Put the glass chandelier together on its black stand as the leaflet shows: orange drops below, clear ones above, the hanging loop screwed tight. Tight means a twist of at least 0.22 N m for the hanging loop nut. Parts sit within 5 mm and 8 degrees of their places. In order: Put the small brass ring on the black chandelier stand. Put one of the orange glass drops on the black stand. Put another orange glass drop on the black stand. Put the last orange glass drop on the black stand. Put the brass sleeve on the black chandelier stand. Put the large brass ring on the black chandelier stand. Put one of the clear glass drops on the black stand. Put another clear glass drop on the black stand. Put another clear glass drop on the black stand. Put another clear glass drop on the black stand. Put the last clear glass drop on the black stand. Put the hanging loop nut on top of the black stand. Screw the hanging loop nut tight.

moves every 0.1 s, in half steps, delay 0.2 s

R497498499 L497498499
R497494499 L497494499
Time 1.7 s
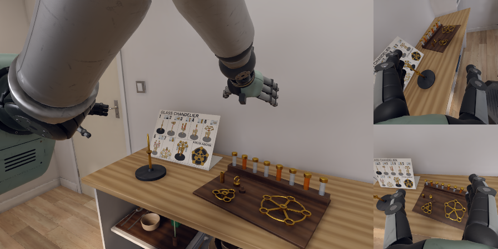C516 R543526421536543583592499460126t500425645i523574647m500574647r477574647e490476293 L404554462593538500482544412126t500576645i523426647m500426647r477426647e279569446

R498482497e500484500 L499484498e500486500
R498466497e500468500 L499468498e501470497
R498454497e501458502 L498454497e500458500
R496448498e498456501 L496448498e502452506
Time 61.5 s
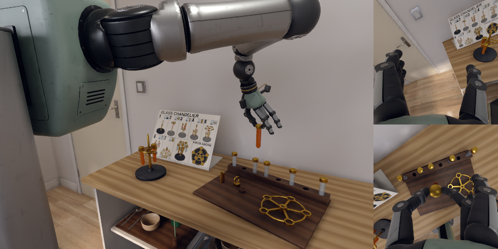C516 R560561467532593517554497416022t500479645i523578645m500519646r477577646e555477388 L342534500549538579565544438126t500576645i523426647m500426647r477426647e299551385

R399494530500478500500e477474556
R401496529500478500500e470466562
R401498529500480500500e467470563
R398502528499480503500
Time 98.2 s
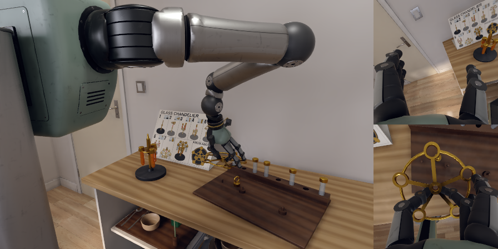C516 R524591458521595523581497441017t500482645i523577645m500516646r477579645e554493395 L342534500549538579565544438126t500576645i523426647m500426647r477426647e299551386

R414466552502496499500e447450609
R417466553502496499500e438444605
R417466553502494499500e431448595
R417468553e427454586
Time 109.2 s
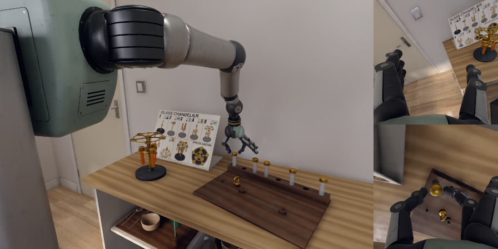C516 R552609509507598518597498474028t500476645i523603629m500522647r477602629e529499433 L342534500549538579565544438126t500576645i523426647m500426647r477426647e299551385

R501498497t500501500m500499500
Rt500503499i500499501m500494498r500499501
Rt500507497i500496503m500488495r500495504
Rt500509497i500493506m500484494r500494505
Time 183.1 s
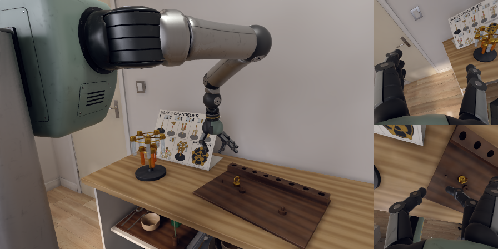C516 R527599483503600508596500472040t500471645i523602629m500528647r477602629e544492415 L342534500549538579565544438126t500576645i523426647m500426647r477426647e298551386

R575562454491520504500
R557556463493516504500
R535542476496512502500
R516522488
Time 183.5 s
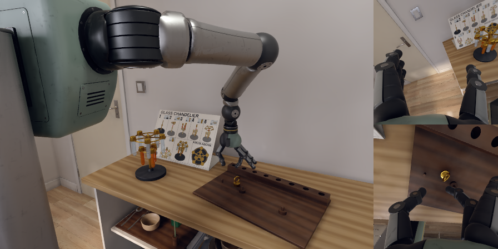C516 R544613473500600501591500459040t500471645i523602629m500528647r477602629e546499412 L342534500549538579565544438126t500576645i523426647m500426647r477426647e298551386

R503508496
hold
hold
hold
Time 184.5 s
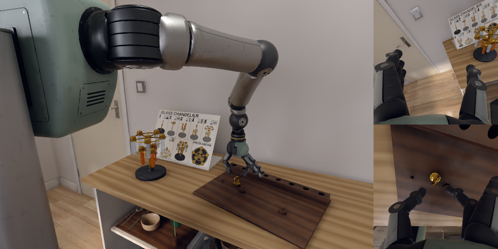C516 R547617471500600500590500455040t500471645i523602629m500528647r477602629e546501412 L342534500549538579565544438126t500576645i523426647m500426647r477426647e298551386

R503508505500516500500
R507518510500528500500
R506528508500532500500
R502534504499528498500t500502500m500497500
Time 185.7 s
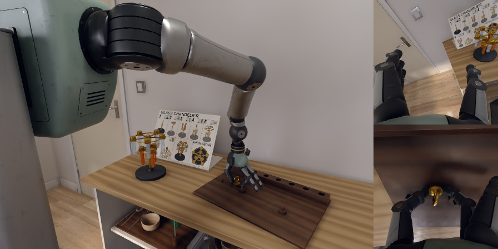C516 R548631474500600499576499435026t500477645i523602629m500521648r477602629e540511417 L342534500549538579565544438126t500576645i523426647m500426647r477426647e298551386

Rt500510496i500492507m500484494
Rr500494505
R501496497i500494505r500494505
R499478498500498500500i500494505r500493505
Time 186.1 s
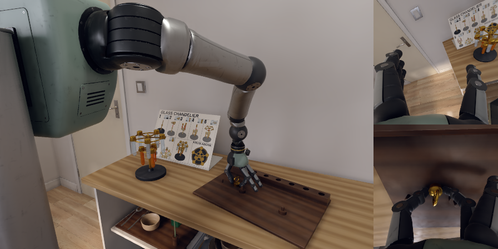C516 R548631474500600500576499435024t500478645i523597634m500520647r477597634e540511417 L342534500549538579565544438126t500576645i523426647m500426647r477426647e298551386

R496456500500494500500t500509497r500493505
R480430505501486502500i500496502r500493504
R463414512500478500500i500497502r500494504
R445410520500472500500i500496502r500495503
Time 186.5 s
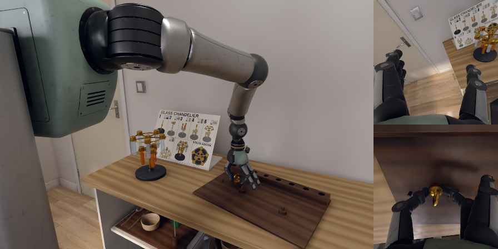C516 R547625474500600499578499437024t500478644i523590639m500520647r477590639e543506415 L342534500549538579565544438126t500576645i523426647m500426647r477426647e298551386

R431418523500472500500i500495503r500495503
R424428527500472500500i500496502r500498501
R422434528498472501500i500496502r500498501e479460535
R419438527498474501500
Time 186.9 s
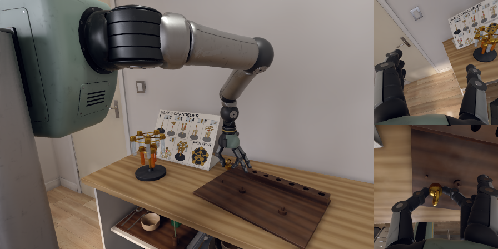C516 R532605479501600500590500457024t500478644i523585642m500520647r477583643e543496417 L342534500549538579565544438126t500576645i523426647m500426647r477426647e298551386

R416440528500474500500i500497502
R416444528501472502500
R414446529501472502500
R412450530500472500500i500500499r500499500
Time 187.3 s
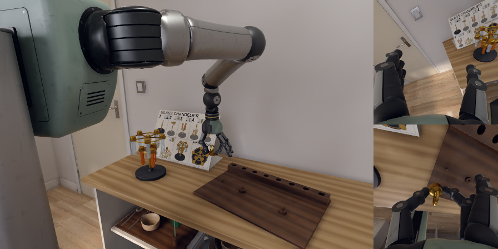C516 R516594485501600500596499474024t500478644i523582644m500520647r477583643e538488424 L342534500549538579565544438126t500576645i523426647m500426647r477426647e298551386

R411450531500472500500
R411454531498474501500i500500499r500498501
R409456532499472503500i500497501r500497501e439470548
R411460531501472502500e430460548
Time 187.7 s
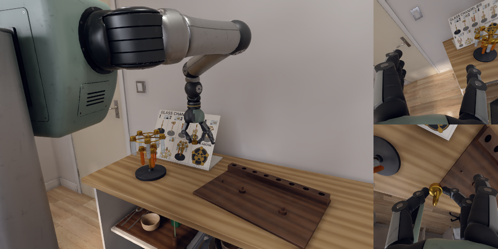C516 R497583492500600500600500494024t500478644i523581644m500520647r477581644e528483434 L342534500549538579565544438126t500576645i523426647m500426647r477426647e298551386

R409460532500472500500e426458544
R409464532500474500500
R408468530500474500500
R405472534501472502500
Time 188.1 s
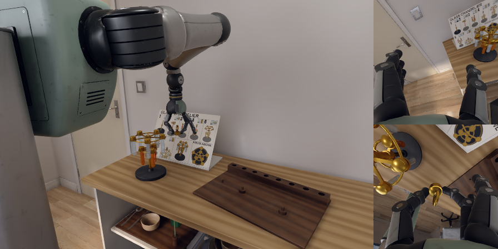C516 R477575500500600500599500515024t500478644i523578645m500520647r477578645e512475444 L342534500549538579565544438126t500576645i523426647m500426647r477426647e298551386

R407482533501472502500
R406496531503472501500
R411512528503474501500
R442524518500482500500
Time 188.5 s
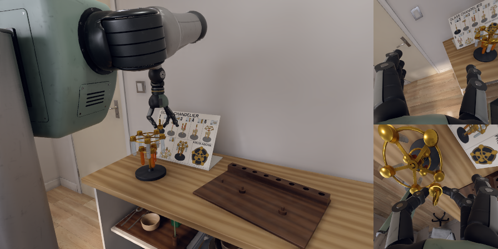C516 R456570508500600500593500536024t500478644i523578645m500520647r477578645e493474451 L342534500549538579565544438126t500576645i523426647m500426647r477426647e298551386

R475526508500488500500
R496516500
R503504496
hold
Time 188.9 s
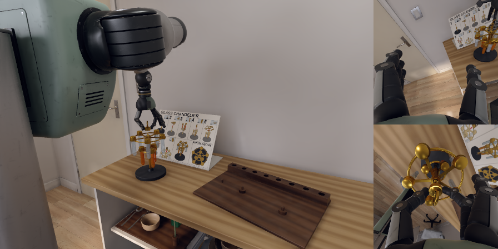C516 R445575512500600500588500547024t500478644i523578645m500520647r477578645e484477454 L341534500549538579565544438126t500576645i523426647m500426647r477426647e298551386

hold
hold
R501498497
hold
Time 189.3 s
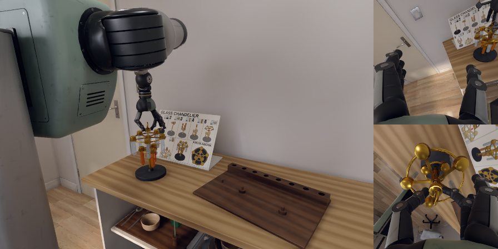C516 R445575512500600500588500547024t500478644i523578645m500520647r477578645e484477454 L342534500549538579565544438126t500576645i523426647m500426647r477426647e298551386

hold
R504498496
R506498495
hold
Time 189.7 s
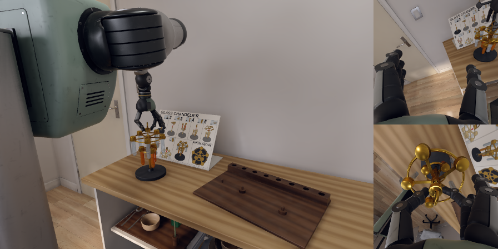C516 R445576512500600500588500547024t500478644i523578645m500520647r477578645e484477454 L342534500549538579565544438126t500576645i523426647m500426647r477426647e298551386

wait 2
R501498497
R501504497
R501508497
R499508498
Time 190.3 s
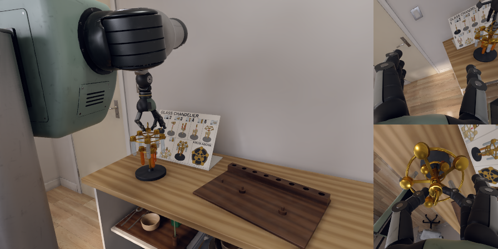C516 R446576512500600500588500547024t500478644i523578645m500520647r477578645e485478454 L342534500549538579565544438126t500576645i523426647m500426647r477426647e298551386

R500506500
R500506500
R501506497
R501504497
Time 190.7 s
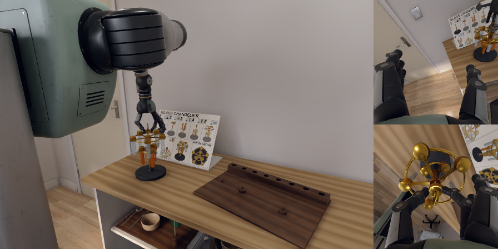C516 R445578512500600500588500547024t500478644i523578645m500520647r477578645e484479454 L342534500549538579565544438126t500576645i523426647m500426647r477426647e298551386

R501504497
R501504497
hold
R503500496
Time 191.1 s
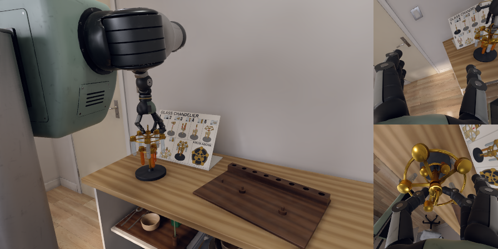C516 R445579512500600500588500547024t500478644i523578645m500520647r477578645e483480454 L342534500549538579565544438126t500576645i523426647m500426647r477426647e298551386

hold
hold
hold
Rt500506498m500491497
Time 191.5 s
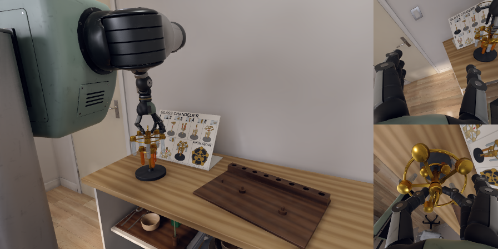C516 R445580512500600500588500547024t500478644i523578645m500520647r477578645e483480454 L342534500549538579565544438126t500576645i523426647m500426647r477426647e298551386

Rt500501500m500498500
Rt500499500m500501500
Rm500501500
Rm500501500
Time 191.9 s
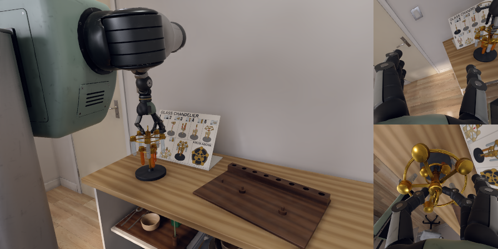C516 R445580512500600500588500547026t500477645i523578645m500520647r477578645e483480454 L342534500549538579565544438126t500576645i523426647m500426647r477426647e298551386

Rt500500499m500502500
Rt500498500m500503500
hold
Rt500499500
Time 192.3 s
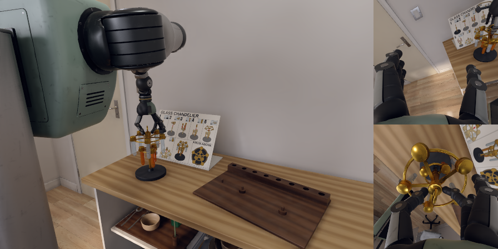C516 R445580512500600500588500547030t500475645i523578645m500522647r477578645e484480454 L342534500549538579565544438126t500576645i523426647m500426647r477426647e298551386

hold
R500498496500502500500
R500496496500508500500
R501492497500516500500i500508496m500501500r500508496
R503488496500524500500i500514492r500514492
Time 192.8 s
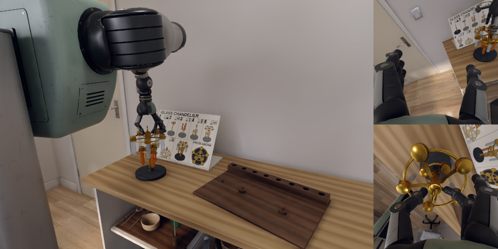C516 R445580512500600500589500545032t500474645i523578645m500524647r477578645e484480454 L342534500549538579565544438126t500576645i523426647m500426647r477426647e298551386

R503488496500528500500i500514492r500514492
R502488495500528500500i500513492r500513491
R502488495500524500500i500510493r500510492
R503490496500518500500i500509493r500509493
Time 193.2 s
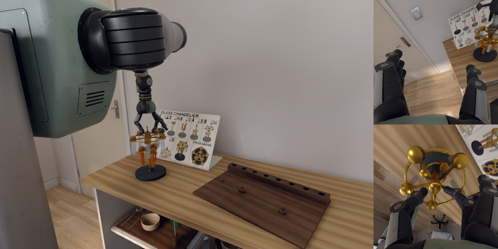C516 R445578512500600500596500529033t500474645i523591638m500525647r477591638e484480454 L342534500549538579565544438126t500576645i523426647m500426647r477426647e298551386

R501494497500510500500i500506495r500505496
R501496497r500503498
Rr500502499
Ri500501499
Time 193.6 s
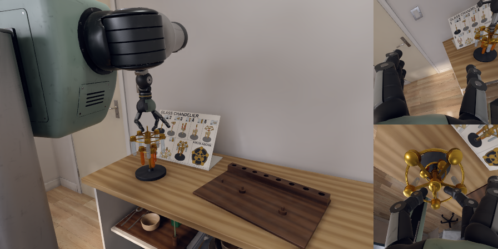C516 R445576512500600500598500518033t500474645i523601630m500525647r477601630e485480454 L342534500549538579565544438126t500576645i523426647m500426647r477426647e298551386

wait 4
R501498497
hold
hold
R499498498m500499500
Rt500501500m500498500
R498498496t500505500m500494500
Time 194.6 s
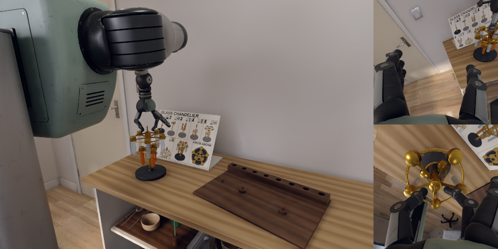C516 R445576512500600500598500518033t500474645i523602629m500525647r477603629e484480454 L342534500549538579565544438126t500576645i523426647m500426647r477426647e298551386

hold
Rt500505500m500494500
Rt500505500m500494500
Rt500505500m500494500
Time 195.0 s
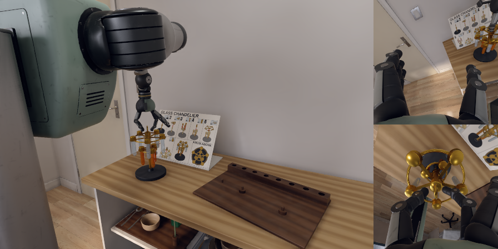C516 R445576512500600500598500518025t500478645i523602629m500520647r477603629e484480454 L342534500549538579565544438126t500576645i523426647m500426647r477426647e298551386

Rt500505500m500494500
Rt500505500m500494499
Rt500505500m500494499
Rt500505500m500494500
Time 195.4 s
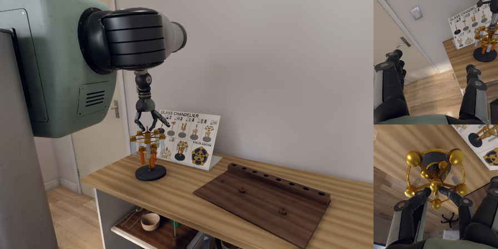C516 R445576512500600500598500518013t500483645i523602629m500513647r477603629e484480454 L342534500549538579565544438126t500576645i523426647m500426647r477426647e298551386

Rt500505500
Rt500505500m500498500
R501498497500508500500t500505500m500501500
R501498497500544500500t500505500e498504501
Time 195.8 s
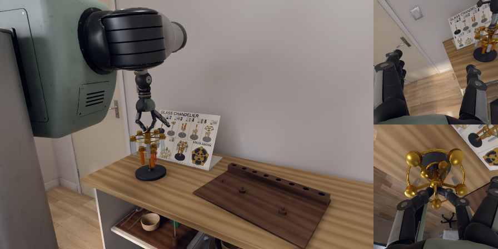C516 R445576512500600500598500518002t500488645i523602629m500508647r477603629e484480454 L342534500549538579565544438126t500576645i523426647m500426647r477426647e298551386

R501498497500582500500t500500499m500498499
R503500496502600499500t500503499i500498502m500492497r500499501e498504501
R503500496502604499500t500504498i500495504m500489496r500496503e496492500
R501498497500604500500i500494505r500495504
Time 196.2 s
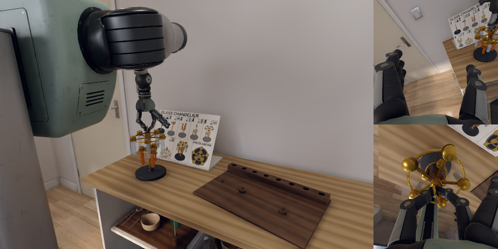C516 R445576512500600500595500468000t500491645i523602629m500508647r477603629e485481454 L342534500549538579565544438126t500576645i523426647m500426647r477426647e298551386

R501500497500604500500i500494505r500495504e492504502
R501500497500604500500t500505498i500494504m500490496r500494505
R501498497500604500500t500506497i500493505m500489495r500494505e492506502
R501500497500604500500t500507497i500493504m500488494r500493505e494498501
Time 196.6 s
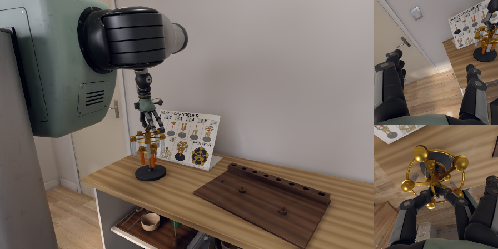C516 R445576512500600500553500415000t500492644i523596634m500506646r477597633e485481454 L342534500549538579565544438126t500576645i523426647m500426647r477426647e299551385

R502500499499606498500i500494504m500486494r500496503e494498501
R504500498500604500500t500508496i500493504m500485493r500497502e494502501
R504500498500604500500t500509496i500494503m500484492r500496502e494500501
R504500498500606500500i500493504r500497502e494500501
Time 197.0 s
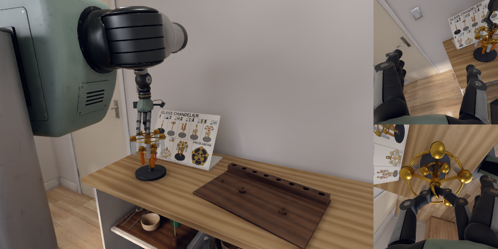C516 R445576512500600500477500403000t500492644i523588639m500505646r477591639e485481454 L342534500549538579565544438126t500576645i523426647m500426647r477426647e298551386

R504500498499606498500i500495503r500496502e498504501
R503498496499604498500i500495503r500495503e498504501
R503500496499604498500r500496502e498504501
R503500496500606500500i500497501r500496502e494500501
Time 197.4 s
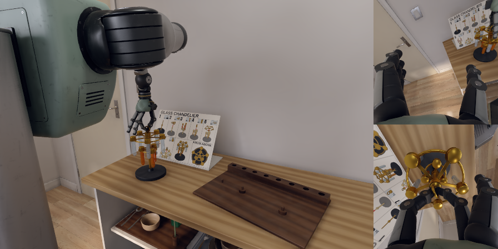C516 R445576512500600500415500447000t500492644i523581643m500505646r477586641e485481454 L342534500549538579565544438126t500576645i523426647m500426647r477426647e298551386

R503500496500606500500e494500501
R503500496500604500500r500497501e494500501
R503500496499602498500r500497501e498504501
R503500496499604498500r500497501e498504501
